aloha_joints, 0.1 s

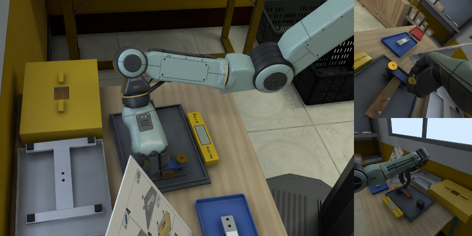R joints -19 35 67 38 -107 -93, 569 292 72, 0 0 -100, -53 85 0, 20, tips 20 37 148, 30 75 149, 8 76 149, -14 52 67. Torso joints 668. Base. Camera 444 925 951, 8 -67 -74, -98 -20 8
[-0.334, 0.606, 1.167, 0.663, -1.868, -1.630, 0.18, 0.020, 0.037, 0.148, 0.030, 0.075, 0.149, 0.008, 0.076, 0.149, -0.014, 0.052, 0.067, 0.668, 0.000, 0.000, 0.000]

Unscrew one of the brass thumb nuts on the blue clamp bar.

[-0.352, 0.680, 1.037, 0.635, -1.931, -1.816, 0.05, 0.019, 0.039, 0.147, 0.030, 0.075, 0.149, 0.008, 0.075, 0.149, -0.014, 0.052, 0.067, 0.668, 0.000, 0.000, 0.000]
